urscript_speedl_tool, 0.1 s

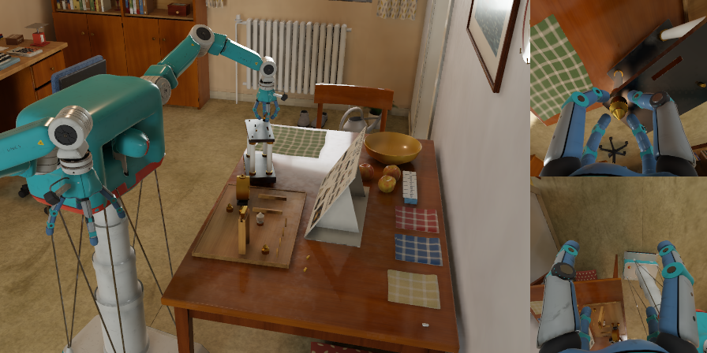R -362 639 959, -1 100 0, -45 -1 89, 126, tips 0 -73 123, 72 0 123, 0 72 123, -72 0 123. L 17 879 2119, -1 100 1, 17 1 -99, 38, tips 0 26 123, 25 0 123, 0 -25 123, -26 0 123. Base. Camera 1847, 1 48 88, 100 -2 0

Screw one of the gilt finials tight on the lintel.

speedl(in_tool([0.000, 0.000, 0.000, 0.00, 0.00, 0.00]), a=5) # right
rq_move(0) # right
set_thumb([0.000, 0.000, 0.000]) # right
set_index([0.000, 0.000, 0.000]) # right
set_middle([0.000, 0.000, 0.000]) # right
set_ring([0.000, 0.000, 0.000]) # right
speedl(in_tool([-0.009, 0.000, 0.002, 0.01, -0.02, -2.16]), a=5) # left
rq_move(177) # left
set_thumb([0.000, 0.000, 0.000]) # left
set_index([0.000, 0.000, 0.000]) # left
set_middle([0.000, 0.000, 0.000]) # left
set_ring([0.000, 0.000, 0.000]) # left
set_base([0.000, 0.000, 0.00])
